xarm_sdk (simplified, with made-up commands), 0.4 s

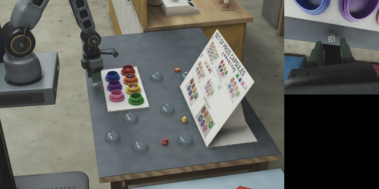R 332 101 49, 0 1 -100, 41 -91 0, 38. Base. Camera 403 -1650 1084, 6 84 -55, 100 -9 -2
arm.set_servo_cartesian([332.4, 101.5, 49.3, -179.7, -0.4, 24.1])
arm.set_gripper_position(343)
base.move(0.0, 0.0, 0.0)

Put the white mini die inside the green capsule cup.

arm.set_servo_cartesian([332.0, 101.3, 19.6, -179.7, -0.4, 24.6])
